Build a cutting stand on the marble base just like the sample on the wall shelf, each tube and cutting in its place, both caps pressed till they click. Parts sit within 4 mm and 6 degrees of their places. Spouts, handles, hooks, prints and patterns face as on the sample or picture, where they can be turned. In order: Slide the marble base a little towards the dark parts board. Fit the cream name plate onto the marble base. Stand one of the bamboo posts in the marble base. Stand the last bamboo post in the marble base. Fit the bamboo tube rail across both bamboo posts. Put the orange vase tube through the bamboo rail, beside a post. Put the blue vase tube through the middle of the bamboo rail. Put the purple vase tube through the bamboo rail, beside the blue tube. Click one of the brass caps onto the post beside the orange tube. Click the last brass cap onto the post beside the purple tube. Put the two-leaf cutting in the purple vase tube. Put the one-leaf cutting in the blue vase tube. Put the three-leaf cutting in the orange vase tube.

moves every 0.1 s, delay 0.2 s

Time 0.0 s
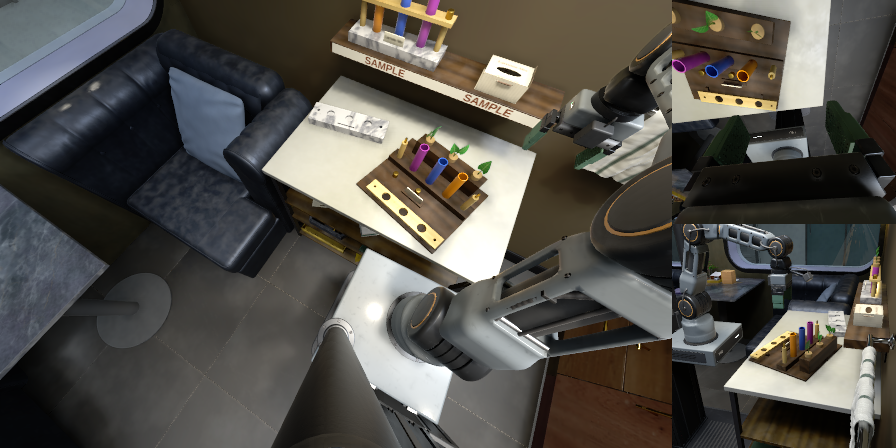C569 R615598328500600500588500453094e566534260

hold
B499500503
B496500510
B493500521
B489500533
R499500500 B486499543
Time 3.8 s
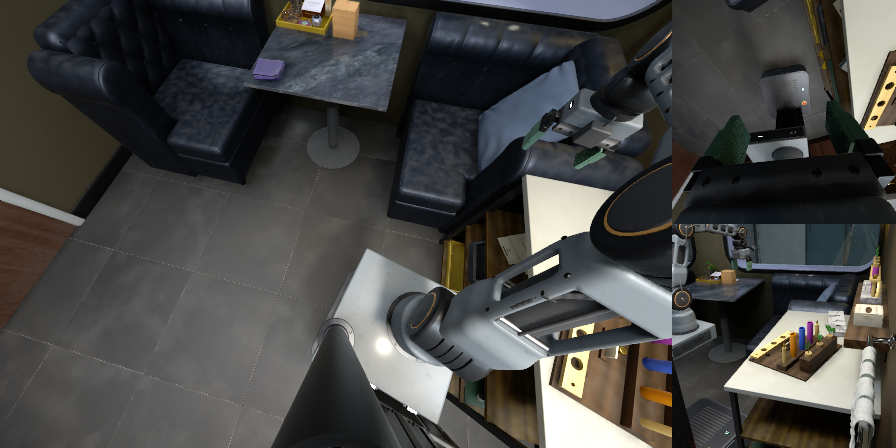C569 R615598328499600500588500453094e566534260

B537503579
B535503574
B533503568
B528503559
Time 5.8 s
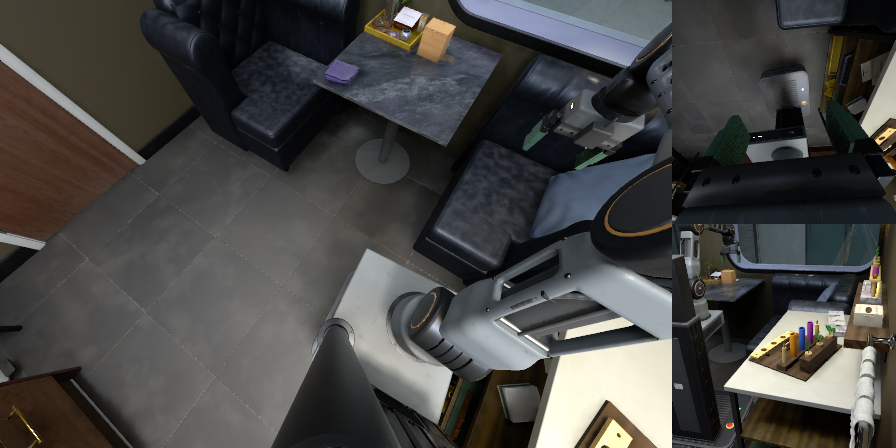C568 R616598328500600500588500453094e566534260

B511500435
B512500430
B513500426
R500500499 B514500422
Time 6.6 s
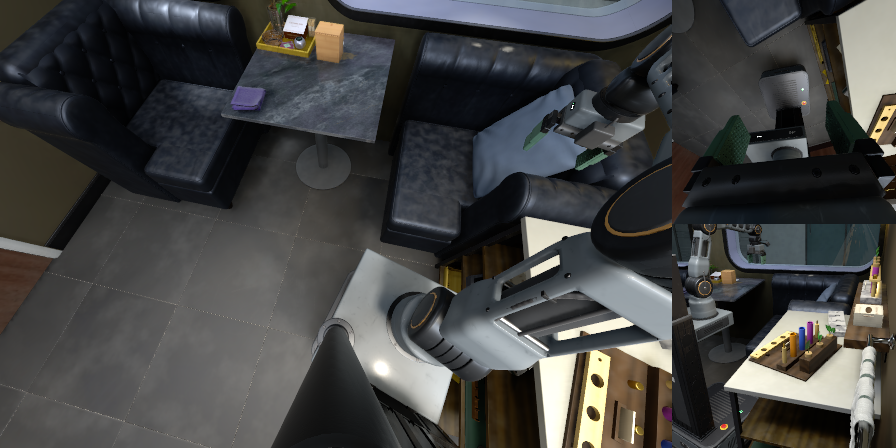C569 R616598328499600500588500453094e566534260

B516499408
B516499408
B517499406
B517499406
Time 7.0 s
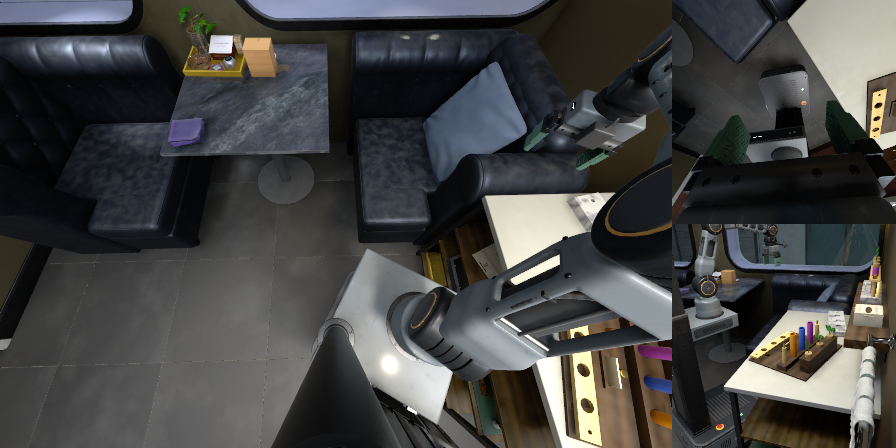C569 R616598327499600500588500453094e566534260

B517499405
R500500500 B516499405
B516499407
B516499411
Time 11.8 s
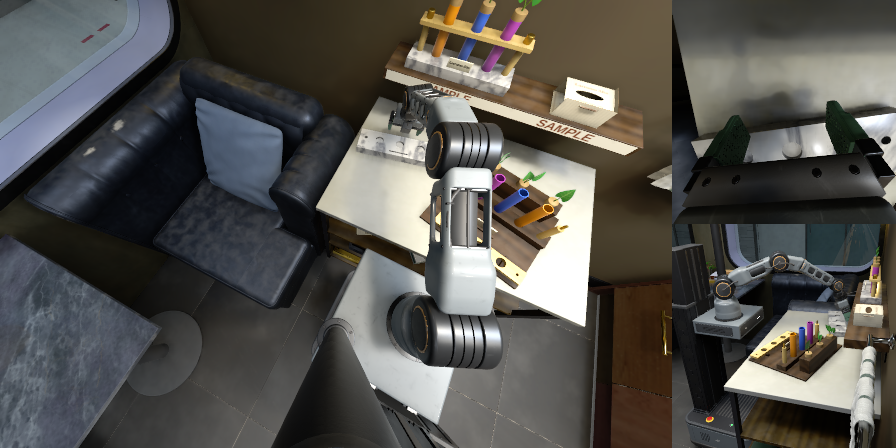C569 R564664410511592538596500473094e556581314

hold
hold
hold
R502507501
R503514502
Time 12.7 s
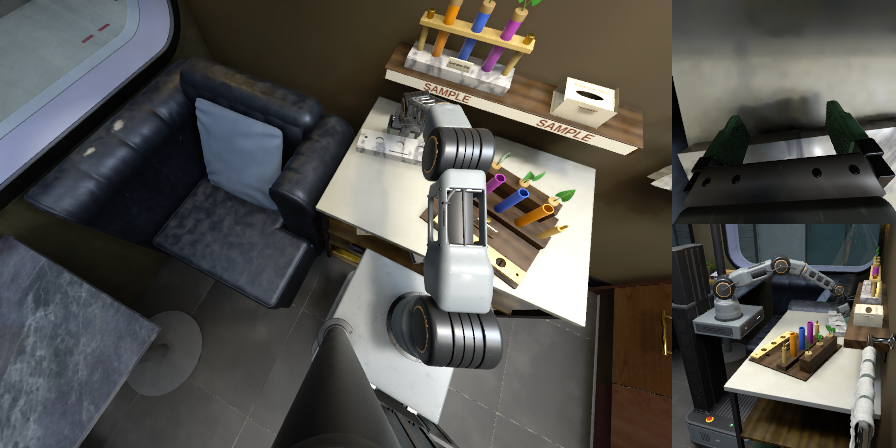C569 R565670411511592538596500473094e556586316

R495499482
R494500479
R494501480
R495502481
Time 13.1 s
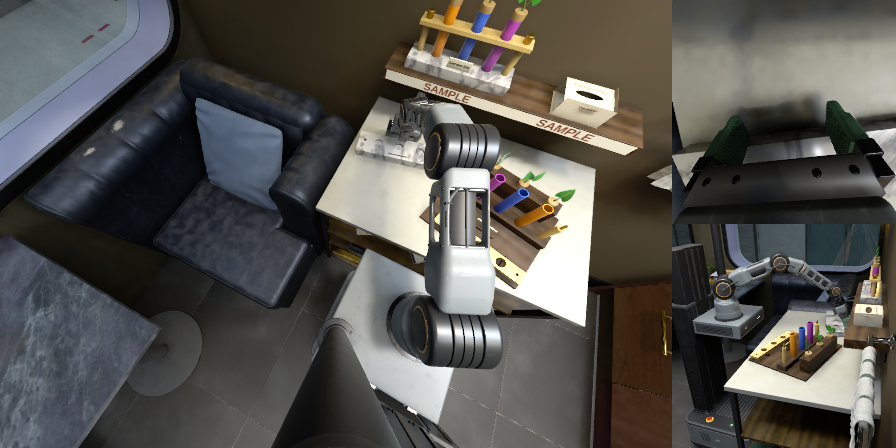C569 R563670405511591539596500473094e555579314

R497502487
hold
hold
hold
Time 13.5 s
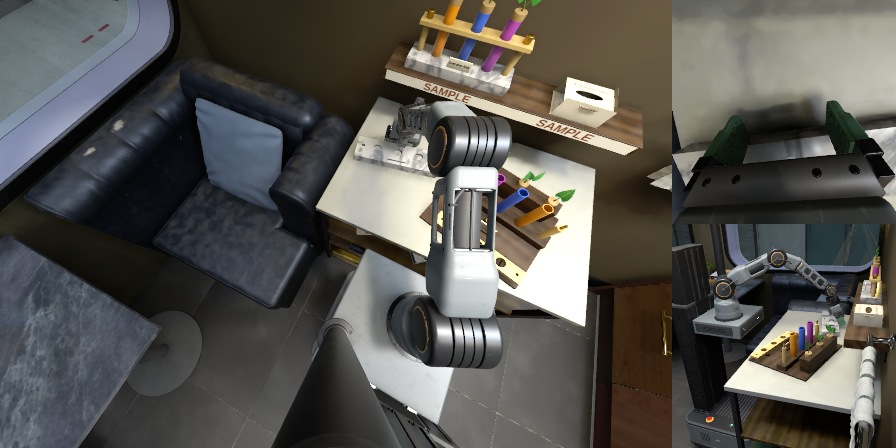C569 R562670401511591539596500473094e555575312

R501489498499501501500
R503477495498503501500
R511473481496506501500
R520481465494507502500
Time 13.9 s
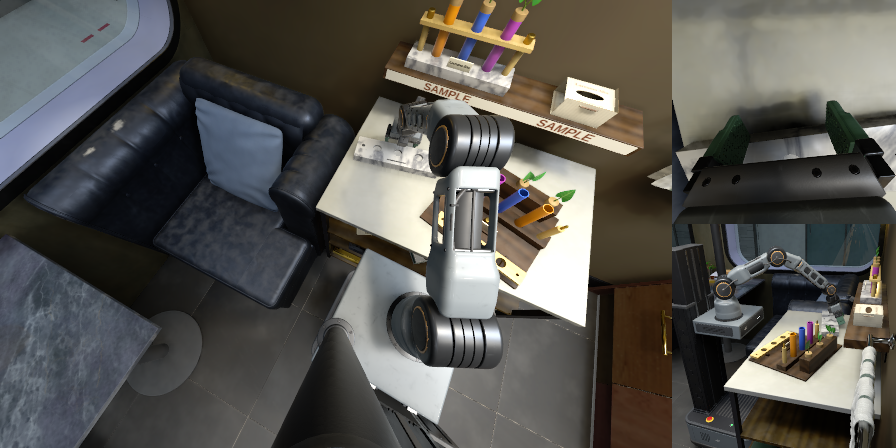C569 R563665399511592537596500471094e555572310

R525487457494507502500
R526492453495506502500
R526495452496505502500
R527496453496504502500
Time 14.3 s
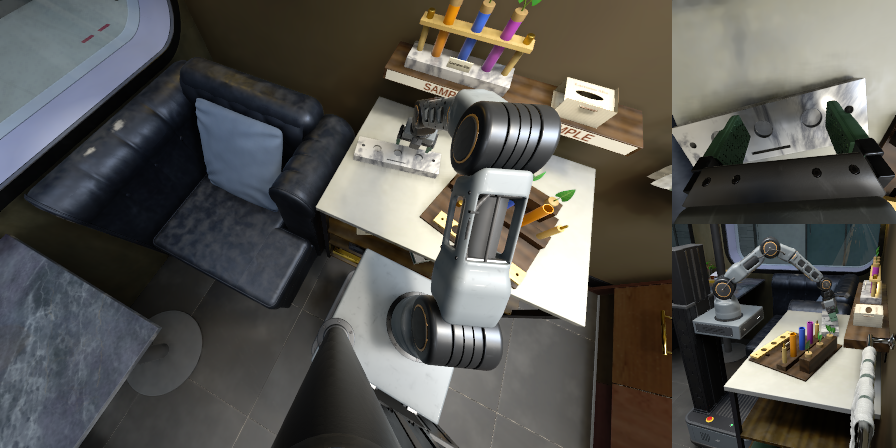C569 R572659383512595529592500462094e559559301

R527497453496505502500
R526498452495506502500
R526498451495506502500
R527498451495506502500
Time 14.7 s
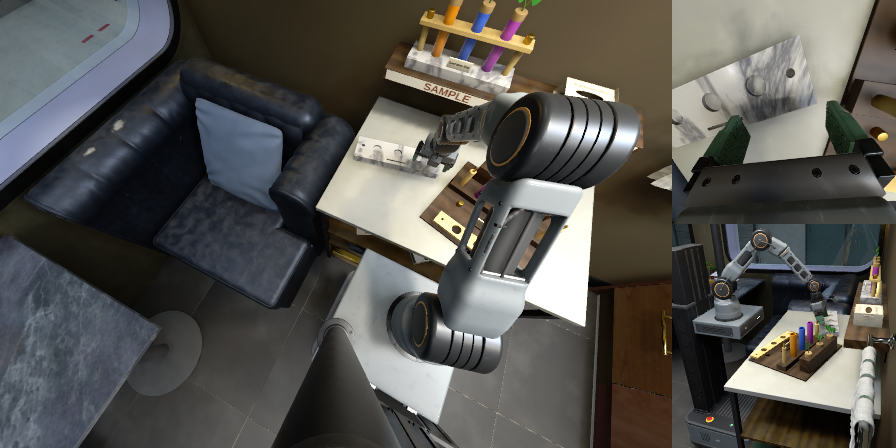C569 R583657362511597523589501455094e564550291

R527498452495506502500
R526498452495506503500
R526498452495506503500
R527497452495506502500
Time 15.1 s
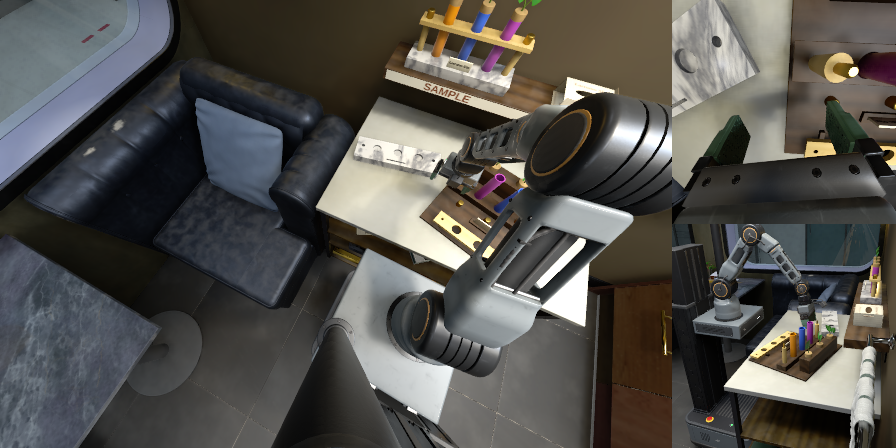C569 R595656342509598515585501447094e569544281

R528498453495505502500
R529499453496505502500
R531502455496506503500
R531505461495507504500
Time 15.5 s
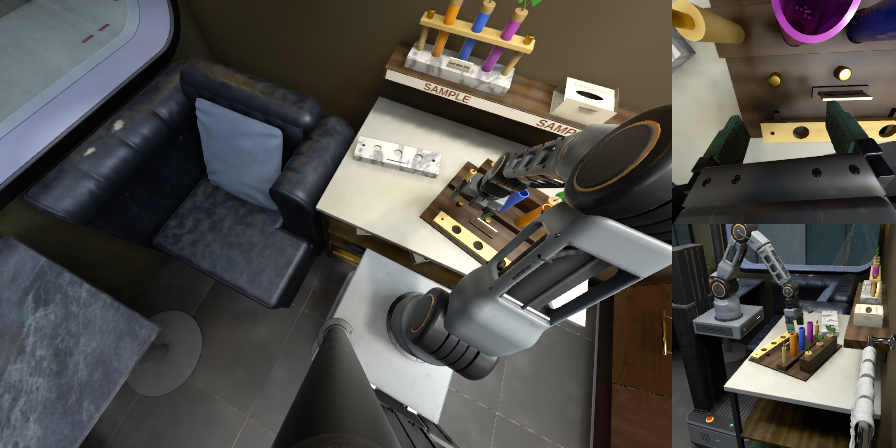C569 R606656322506599509581500441094e573540272

R529509477494508504500
R524512493494508504500
R513509501496505503500
R505504501498502501500
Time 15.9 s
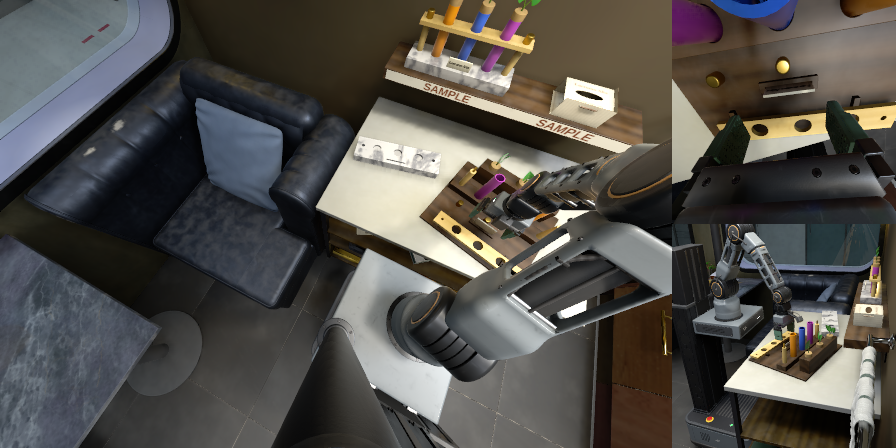C569 R618659311500600501573501432094e581543272

hold
hold
hold
hold
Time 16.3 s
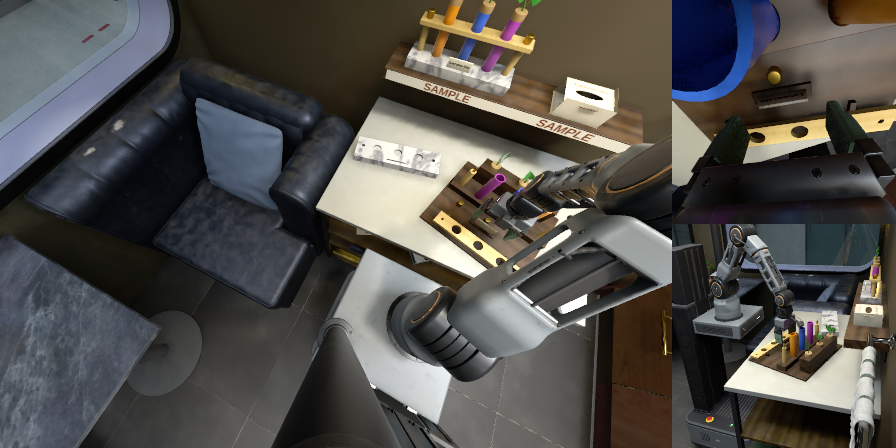C569 R619660311499600499572500431094e582544273

R500510502
R501520503
R501524502
R501520500
R500512500
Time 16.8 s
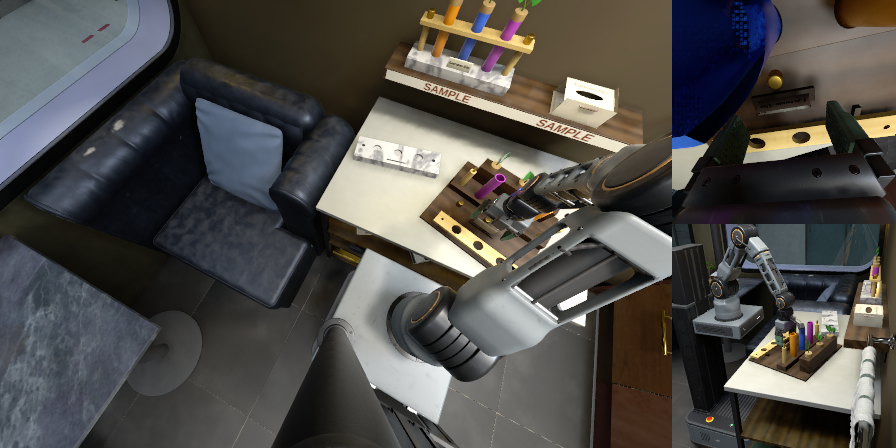C569 R619665312499600499572500431094e586548276

hold
hold
R500499500500499500470
R500500500
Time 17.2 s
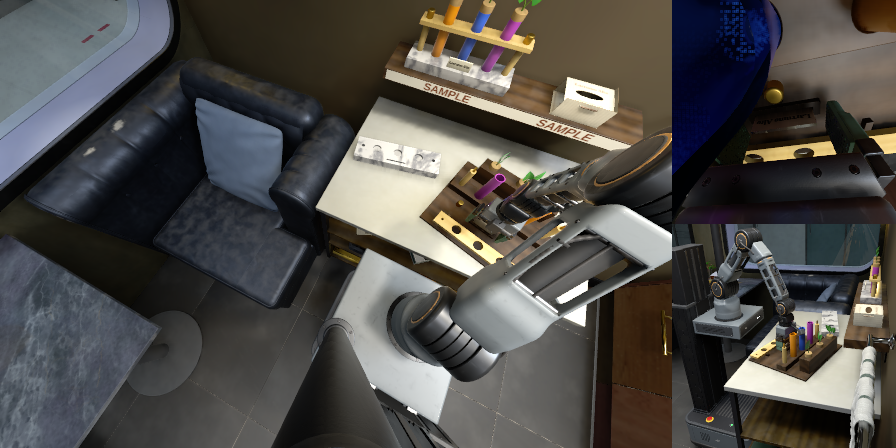C569 R619670312499600500572500431094e587549278

hold
hold
hold
hold
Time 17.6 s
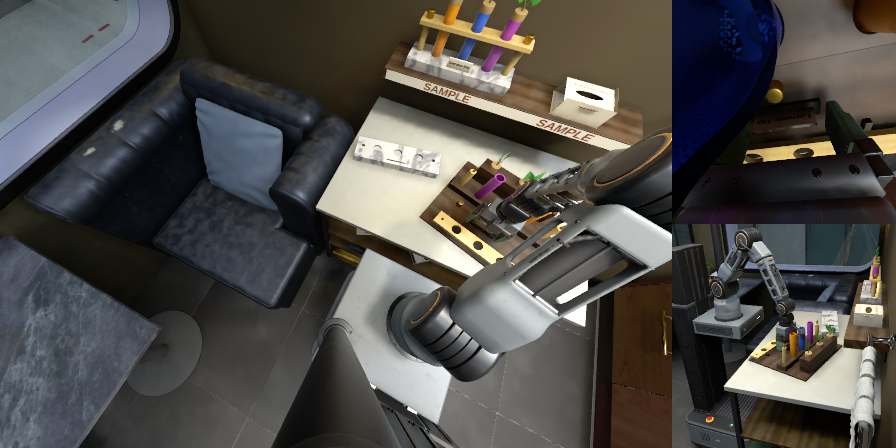C569 R619670312499600499573500432084e587549278

hold
hold
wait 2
R500488500500500500496
R500478500500499500500
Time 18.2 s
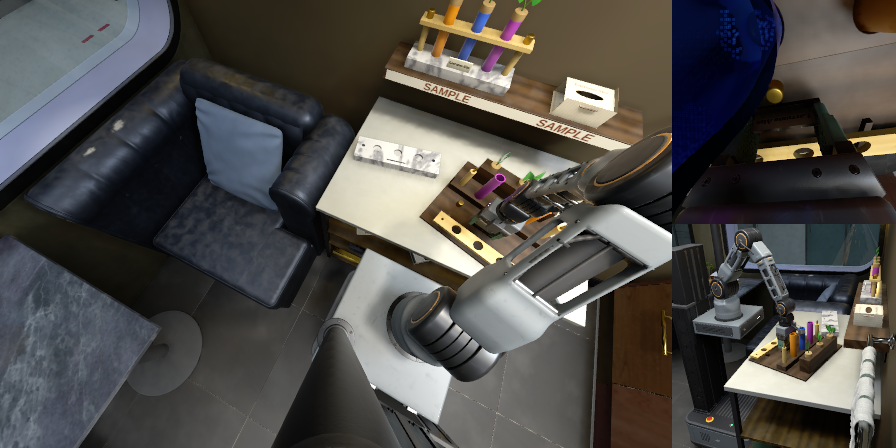C569 R619670312499600499573500431067e587549278

R499480500500494500500
R499490500500487500500
R499494502500483500500
R497495503500482500500
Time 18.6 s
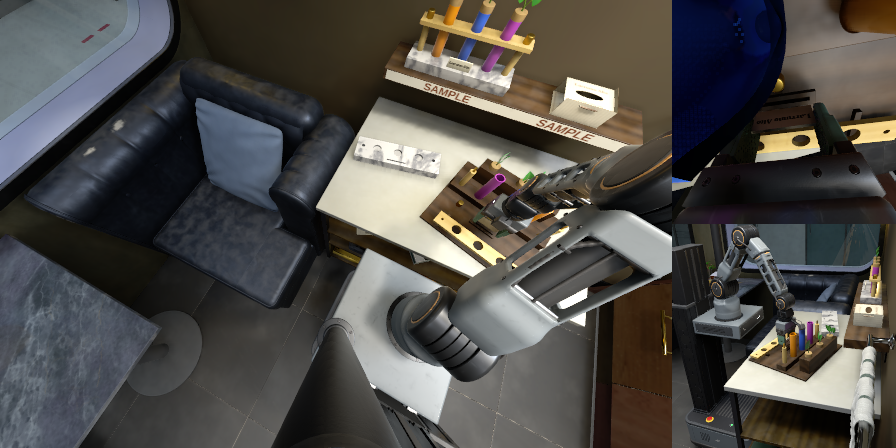C569 R619663312500600500577500436067e584545274

R496495504500482500500
R495496505500481501500
R493496507500481501500
R492497508500481500500
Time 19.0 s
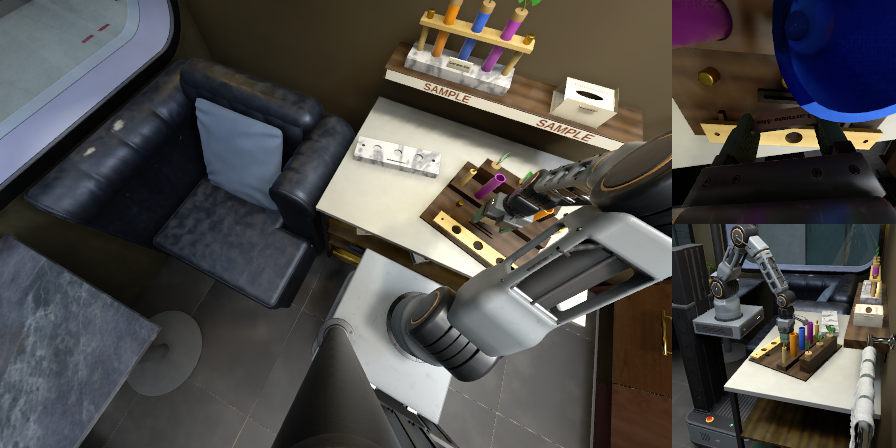C569 R618661313500600500591500459067e582545274

R491497509500482500500
R490497510500482501500
R489497511500481501500
R489498513501481500500
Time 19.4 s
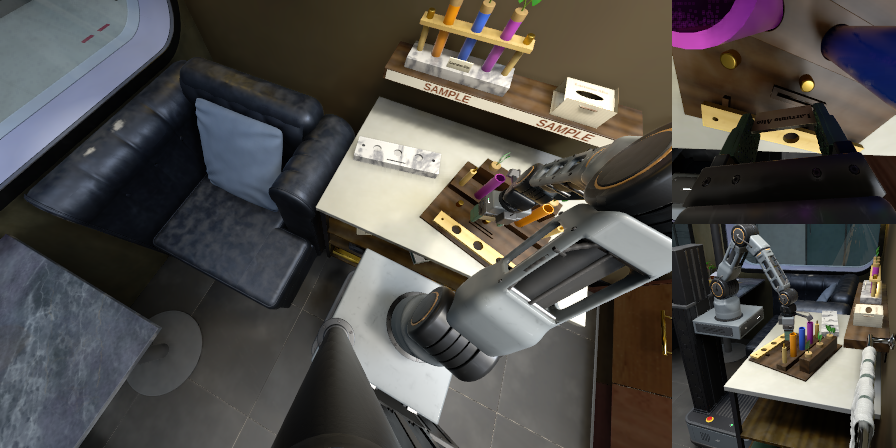C569 R614659317499600499599501486067e580544275

R487498514501481500500
R486498515500482500500
R484498516500482500500
R483499517500482501500
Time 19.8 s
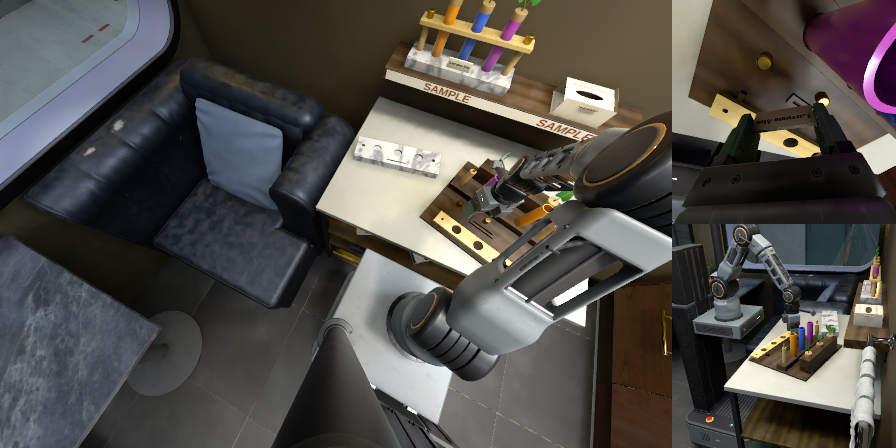C569 R609658323499600500599501515067e577544278

R482499518500481501500
R482500519500481500500
R481500519500482500500
R482499518500482500500
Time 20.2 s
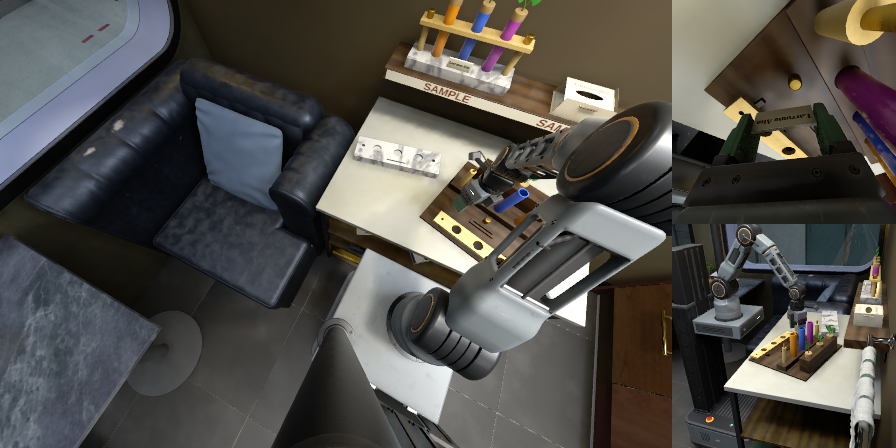C569 R602658330498600499591502541067e574545281

R484500516500482501500
R486500514500482501500
R488500513500481500500
R488500513500481500500
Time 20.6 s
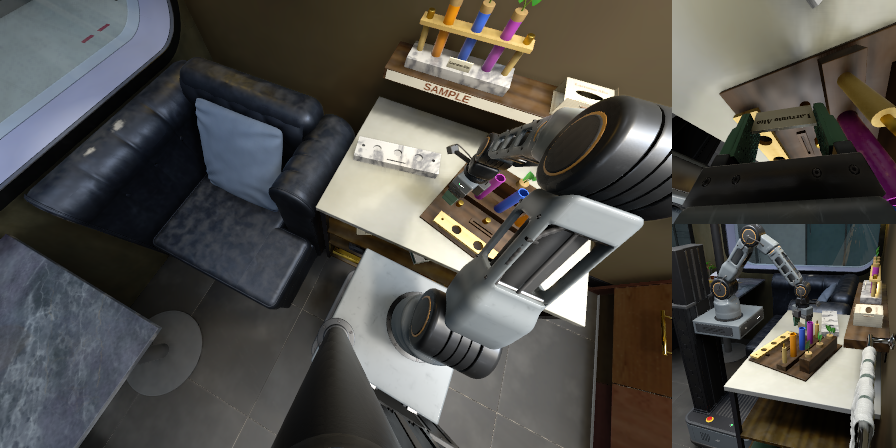C569 R594658338498600498577503564067e571547285

R487500514500481500500
R487500513500482500500
R487500513500482500500
R487500513500481501500
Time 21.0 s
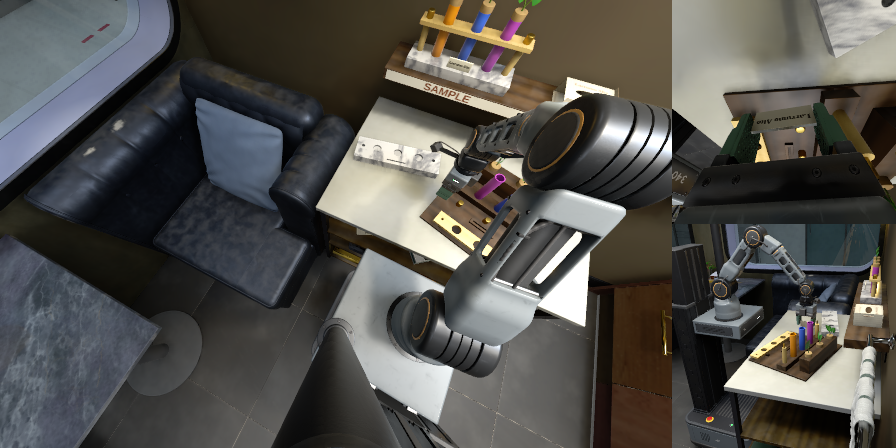C569 R589658343499600498555503583067e569548288

R488500513499481500500
R488500513499482500500
R487500513500482500500
R487500513500482500500
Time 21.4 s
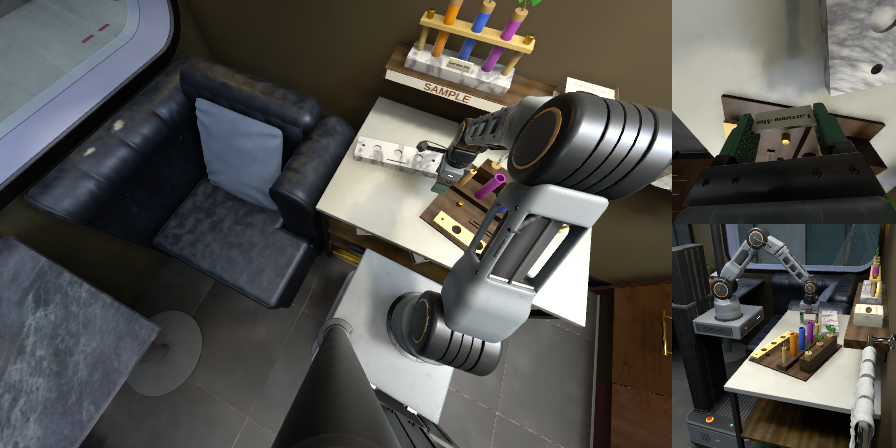C569 R583658349499600496530504595067e566550291

R486500515500482500500
R484500517500482500500
R482500518500481500500
R481501519500481500500
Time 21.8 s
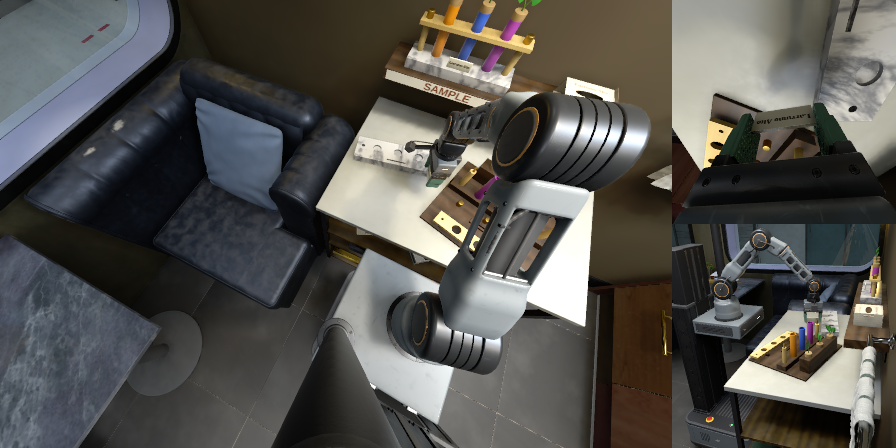C569 R577658355500600496503504600067e563553295

R482501520500482500500
R483501518500482501500
R484501517500481501500
R485501515500482500500
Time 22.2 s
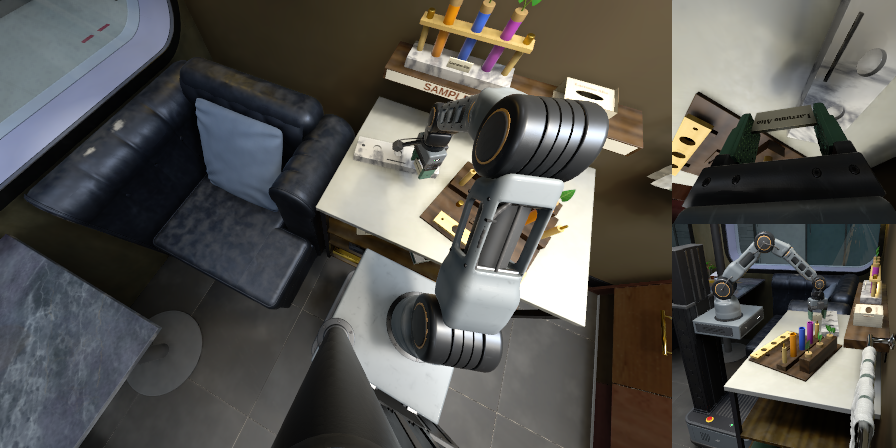C569 R569658363501600496475504597067e560557299

R486502515500482500500
R487502513500481500500
R489503512500481500500
R490502511500482500500
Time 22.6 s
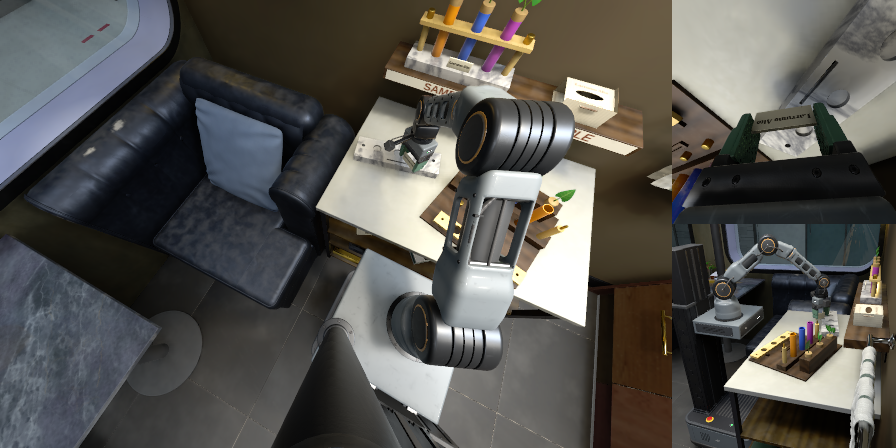C569 R563659370502600496449504586067e557561303

R491503510500482500500
R492503508500482499500
R493504507500481499500
R494504506500481500500
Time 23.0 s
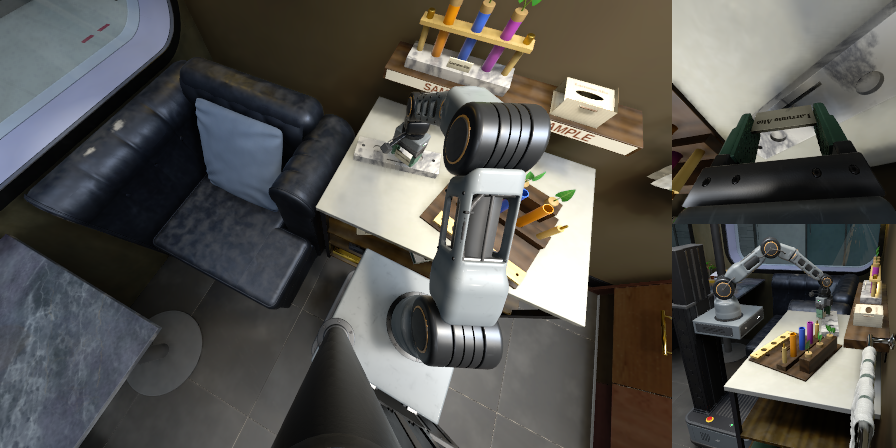C569 R559660374503600497428505569067e554564305

R496504505500482500500
R497504504500482500500
R497505503500482500500
R498504502500483500500
